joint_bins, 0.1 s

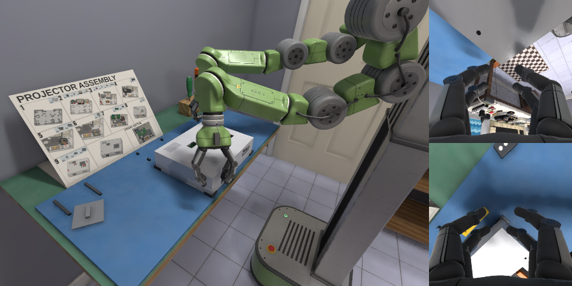R joints -39 46 22 22 134 107 -41, 583 145 93, 15 -14 -98, -70 -72 0, 47, tips 18 -32 147, 18 32 147, -18 18 143, -18 -28 146. L joints 33 -32 79 58 30 -138 58, 322 466 100, -26 27 -93, -71 -71 -1, 41, tips 19 31 146, 18 -25 146, -18 -32 146, -18 32 147. Torso joints 716. Base. Camera 94 865 506, 43 -73 -53, -84 -54 6

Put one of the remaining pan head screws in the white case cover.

128 129 131 127 126 132 125 96 128 128 128 128 128 128 128 130 128 128 128 128 128 127 133 126 131 123 130 96 128 128 128 128 128 128 128 128 128 128 128 128 128 128 128 128
